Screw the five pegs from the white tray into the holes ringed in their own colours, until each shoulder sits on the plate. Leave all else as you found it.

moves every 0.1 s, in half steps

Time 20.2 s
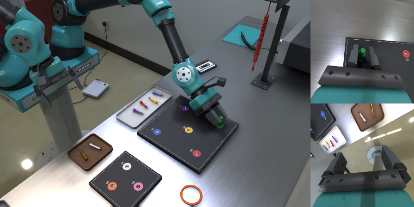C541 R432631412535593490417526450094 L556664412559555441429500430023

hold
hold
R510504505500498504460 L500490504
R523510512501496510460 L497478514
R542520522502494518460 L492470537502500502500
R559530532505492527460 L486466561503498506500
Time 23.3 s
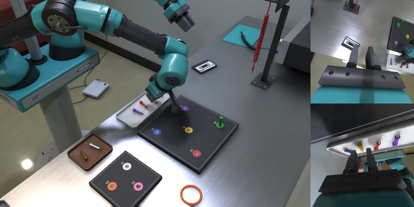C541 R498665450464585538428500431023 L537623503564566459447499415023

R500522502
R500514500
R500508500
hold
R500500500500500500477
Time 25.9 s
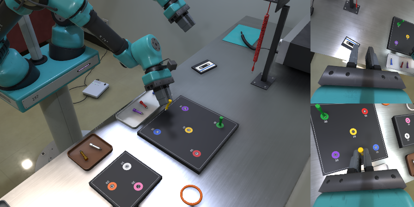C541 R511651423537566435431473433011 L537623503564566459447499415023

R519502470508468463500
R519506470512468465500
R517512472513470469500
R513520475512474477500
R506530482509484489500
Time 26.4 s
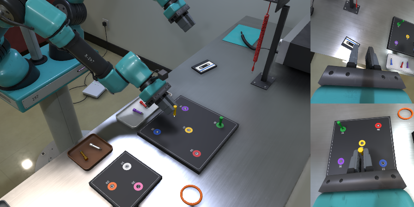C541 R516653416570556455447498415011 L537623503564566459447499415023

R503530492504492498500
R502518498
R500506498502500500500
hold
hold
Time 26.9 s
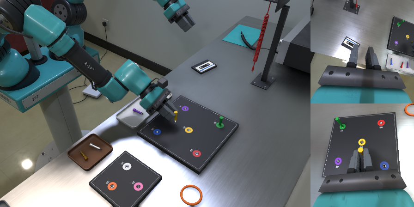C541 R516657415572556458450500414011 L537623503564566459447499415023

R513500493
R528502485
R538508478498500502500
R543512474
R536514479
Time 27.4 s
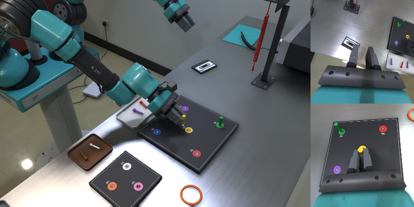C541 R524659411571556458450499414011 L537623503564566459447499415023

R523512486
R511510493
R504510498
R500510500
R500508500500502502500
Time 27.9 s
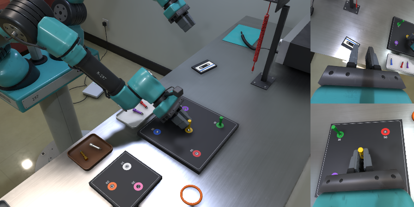C541 R527662409571556458450499414011 L537623503564566459447499415023

R500504500500514500500
R502504500500528500500
R502502502500534500500
R502502502500536500500
R502502500500536500500
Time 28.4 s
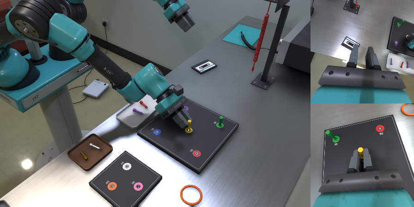C541 R527662410559556442431499428011 L537623503564566459447499415023

R502502500502536500500
R502502500502534500500
R502502500500532500500
R500502500500520500500
R500502500500508500500
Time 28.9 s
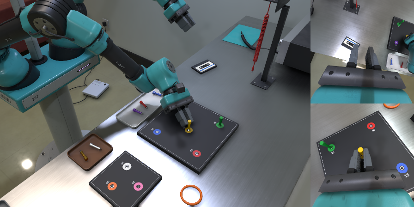C541 R528662410541556428414499450011 L537623503564566459447499415023

hold
hold
R500498500
R500496500
R500494500
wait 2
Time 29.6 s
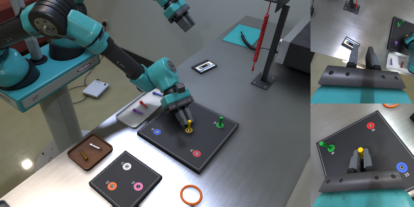C541 R528662410540557428413499450011 L537623503564566459447499415023

R500496500500500498510
R500498500500500498506
R500504502
hold
hold
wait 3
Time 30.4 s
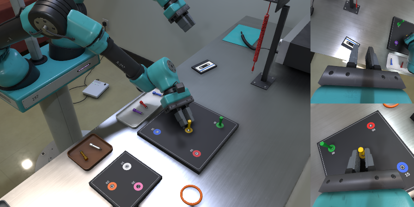C541 R528662410541557428413500450017 L537623503564566459447499415023

R509500473
R517500447
R522502442
R525500450
R521500474
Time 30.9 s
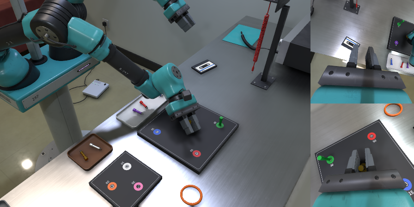C541 R533662400541557428413500450017 L537623503564566459447499415023

R514500501 L500500500
R499500528 L502500502500498500500
R484500543
R475498552 L500500500
R475500548
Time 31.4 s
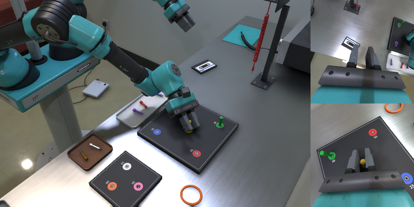C541 R531662406541557428413500450017 L537623503564566460447499415023

R479498526
R486500497
R501500472
R516500457
R523500448
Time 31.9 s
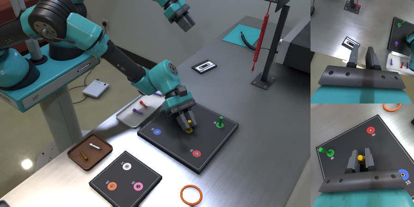C541 R529662406541557428413500450017 L537623503564566460447499415023

R525500450 L500500500
R521502474
R514500501
R499500528
R484500543
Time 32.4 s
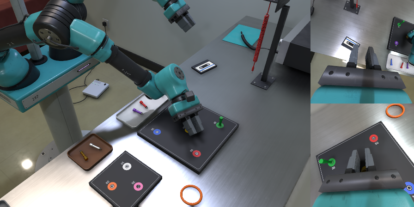C541 R534662401541557428413500451017 L537623503564566460447499415023

R475500550 L500500500
R475500548
R480498524
R486500497
R501500472
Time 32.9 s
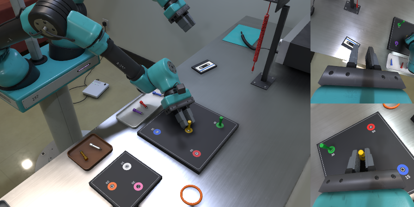C541 R528662408541556428413500450017 L537623503564566460447499415023

R518500458
R523500448 L500500500
R523500452
R521500474
R514500501
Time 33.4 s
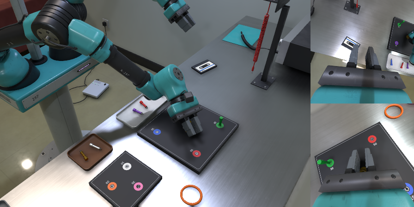C541 R534662399540557428413500451016 L537623503564566460447499415023

R499500528
R484500541
R477500548 L500500500
R475500546
R480498524
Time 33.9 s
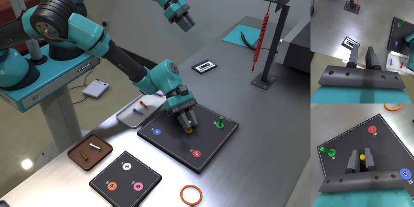C541 R529662408541557428413500450017 L537623503564566460447499415023

R486498497
R501500472
R516500459
R523502452 L500500500
R523502454
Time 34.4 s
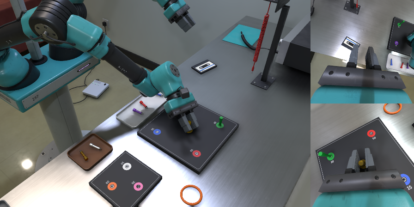C541 R531662402541557428413500450017 L537623503564566460447499415023

R520500476
R514500501
R499500526
R484500539
R477500546 L500500500
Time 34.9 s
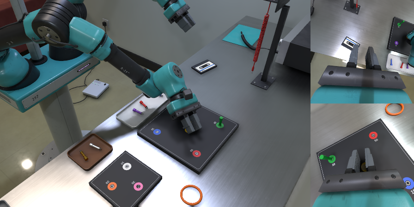C541 R532662403541557428413500451017 L537623503564566460447499415023

R478500544
R480500524
R486500497
R501500474
R516498461 L500500500
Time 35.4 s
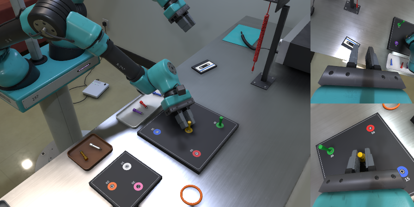C541 R528662408541557428413500450017 L537623503564566460447499415023

R521500454
R522500458
R518500478 L500500500
R514500503
R501500526
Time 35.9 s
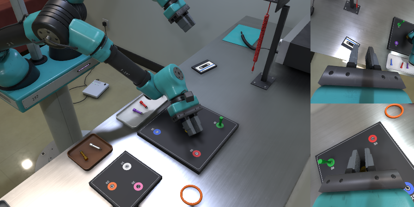C541 R534662400541557428413500451017 L537623503564566460447499415023

R486500537
R480500544 L500498500
R478500544
R482498522 L500500500
R488498497
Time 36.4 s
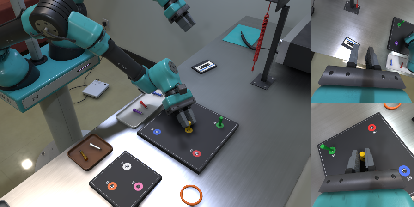C541 R529662409541556428413500450017 L537623503564566460447499415023

R500500476
R514500463
R520500458 L500500500
R520500460
R516500479
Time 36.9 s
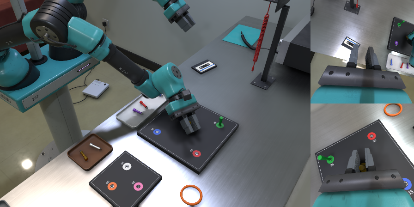C541 R532662401541557428413500450017 L537623503564566460447499415023

R512500503
R500500524
R486500535
R480500542 L500500500
R478500540
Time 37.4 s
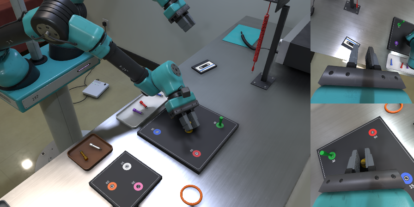C541 R531662405541557428413500451017 L537623503564566460447499415023

R483500524
R489500507
R494500499
hold
L500500500
hold
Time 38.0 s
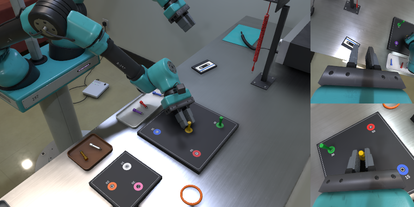C541 R528662409541557428413500450017 L537623503564566460447499415023

R500500498
R499500494
R499500488
R508500479
R516500465
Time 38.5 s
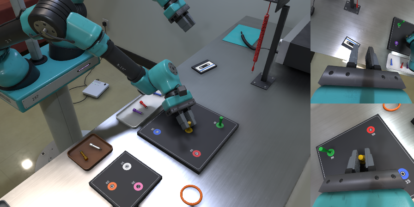C541 R529662406541557428413500450017 L537623503564566460447499415023

R518500460
R520502460
R518502478
R512500503
R500500524
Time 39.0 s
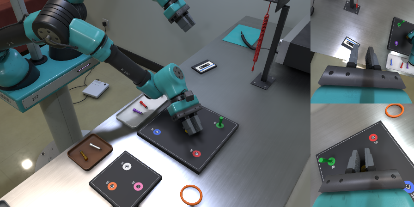C541 R533662401541557428413500451017 L537623503564566460447499415023

R486500535
R480500540 L500500500
R480500538
R483500524
R489500505
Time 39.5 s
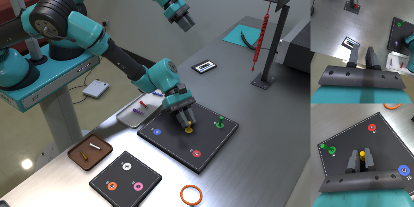C541 R529662409541557428413500450017 L537623503564566460447499415023

R494500497
L500500500
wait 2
R502500498500500500483
R504500496
R502500496
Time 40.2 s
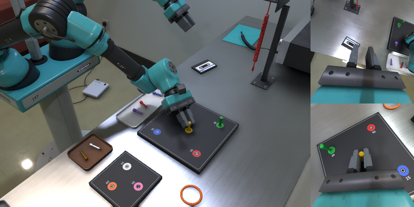C541 R529662408541557428413500450011 L537623503564566460447499415023

R502500496500502500500
R503500494500514500500
R503500494500526498500
R500500496500532498500
R500500496500534500500
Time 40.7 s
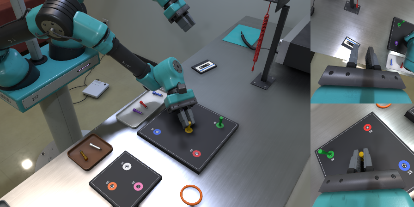C541 R529662408530557423407500464011 L537623503564566460447499415023

R500500496500534500500
R500500496500532500512
R500500498498520500500
hold
R500500500500500500500
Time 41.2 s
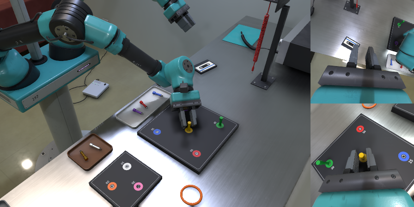C541 R529662408512556418401500485023 L537623503564566460447499415023

L500500500
hold
hold
R498490500501502494500 L500500500
R496480502504506484500
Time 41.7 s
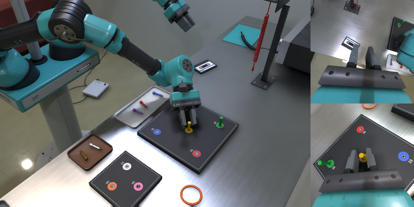C541 R528660408513557419401503486023 L537623503564566460447499415023

R494474501507512469500
R490476503513518455500
R481476504520524442500
R477480508524528436500
R473484511531532435500
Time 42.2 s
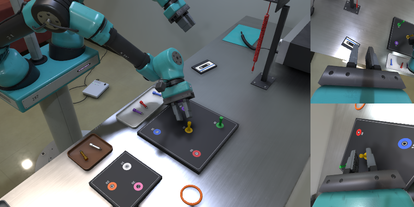C541 R524654409526560424414550511023 L537623503564566460447499415023

R470490515535534435500
R466492517536534439500
R462496520540536442500
R457498524544538444500
R455500528546540446500
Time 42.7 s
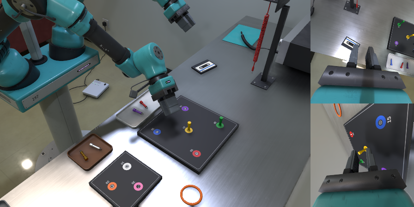C541 R514653415538568437463573557023 L537623503564566460447499415023

R451502531547542450500
R446504533551542455500
R444506537552542459500
R442508538552544463500
R438510542554548467500
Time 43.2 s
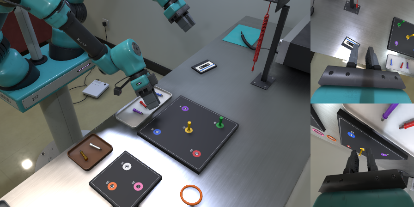C541 R498654425545577455518542589023 L537623503564566460447499415023

R434512542555548471500
R438514540550544479500
R446518535542538484500
R459520528531528491500
R474518516520518498500
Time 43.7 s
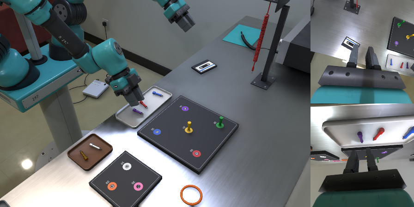C541 R484658434545584470553502585023 L537623503564566460447499415023

R489512507
R498504502502502500500
hold
hold
R502508498
R502518498
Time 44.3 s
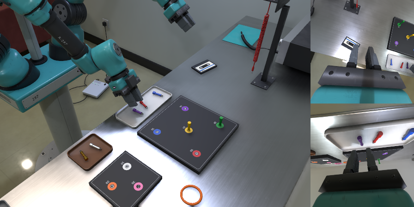C541 R484660434544585471555500584023 L537623503564566460447499415023

R502524498
R504526498
R502526498
R500522498
R500514500
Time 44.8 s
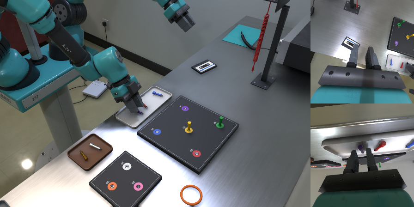C541 R484667434544585471555500584023 L537623503564566460447499415023

R500508500
R500504500
hold
R500500502500498500477
R500500500
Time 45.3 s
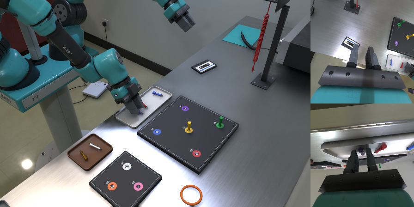C541 R484668434544585471554500584023 L537623503564566460447499415023

hold
hold
hold
hold
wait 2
R500488500500500498500
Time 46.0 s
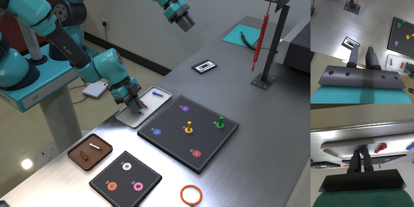C541 R484668434544585471554500584011 L537623503564566460447499415023

R502474500498498496500
R508462503488486499500
R514456503478470502500
R520462504465452509500
R526472505456440514500
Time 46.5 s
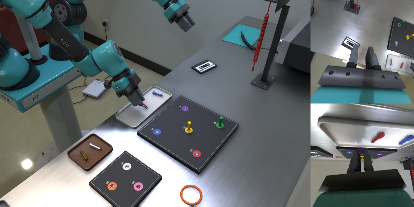C541 R487658434550581468534515593011 L537623503564566460447499415023

R529480507454438516500
R527484507452438517500
R527486507450438519500
R527488507450440519500
R527490509450440519500
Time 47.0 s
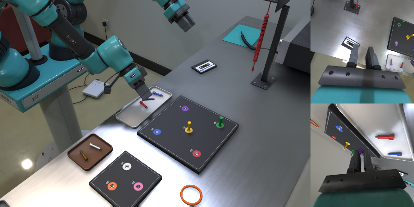C541 R494654436557574464475557578011 L537623503564566460447499415023

R527490507448440521500
R527490507448442521500
R527492509448444521500
R527494507445444523500
R529494507443444523500
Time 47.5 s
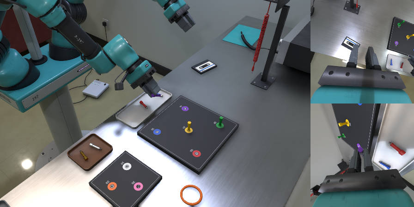C541 R501652438562568461436573525011 L537623503564566460447499415023

R527494507443446523500
R527496507443448523500
R527498509441448524500
R527500509441450524500
R529500509441450524500
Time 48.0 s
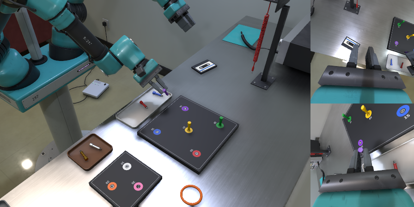C541 R510651440568560459428546448011 L537623503564566460447499415023

R527504509441452524500
R523508506445458523500
R520514506454464520500
R514524505472478515500
R506526501487490509500
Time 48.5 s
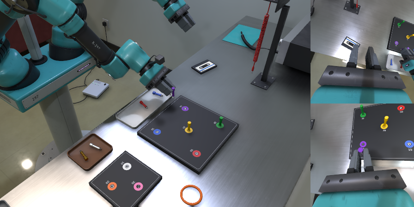C541 R515654442572555458448502415011 L537623503564566460447499415023

R502518500
hold
hold
hold
R513502493
